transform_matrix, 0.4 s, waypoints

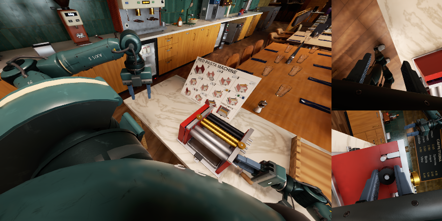R 408 -10 117, -26 97 0, 0 0 100, 29. L 260 423 262, 0 -1 -100, 82 -57 0, 60. Base. Head 48 46. Camera 82 60 572, 46 52 -72, 75 -66 0
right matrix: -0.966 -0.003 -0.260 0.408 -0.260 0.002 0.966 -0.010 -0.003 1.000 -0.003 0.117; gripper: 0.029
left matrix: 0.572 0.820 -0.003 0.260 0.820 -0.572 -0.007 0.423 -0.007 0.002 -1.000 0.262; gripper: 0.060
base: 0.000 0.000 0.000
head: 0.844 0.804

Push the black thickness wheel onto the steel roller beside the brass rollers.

right matrix: -0.966 -0.003 -0.258 0.408 -0.258 0.005 0.966 -0.008 -0.001 1.000 -0.005 0.117; gripper: 0.040
left matrix: 0.572 0.821 -0.003 0.260 0.820 -0.572 -0.007 0.423 -0.008 0.002 -1.000 0.262
head: 0.842 0.805
